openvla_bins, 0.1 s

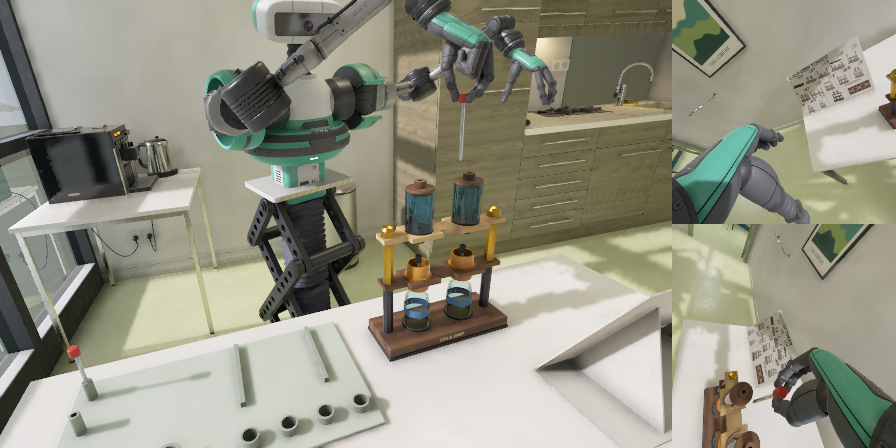R 232 -235 678, 4 92 39, 92 11 -37, 10, tips 16 33 124, 24 58 125, 7 58 125, -10 43 56, -22 42 51. L 526 -347 1043, 5 92 38, -61 -28 74, 96, tips 15 12 123, 21 -106 124, 4 -106 125, -13 -107 122, -28 -104 102. Base. Camera 1309, -5 -92 -38

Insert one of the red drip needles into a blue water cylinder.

134 127 133 127 127 128 0 128 128 128 128 128 128 128 128 128 128 128 128 128 128 128 128 128 128 128 128 128 255 128 128 128 128 128 128 128 128 128 128 128 128 128 128 128 128 128 128
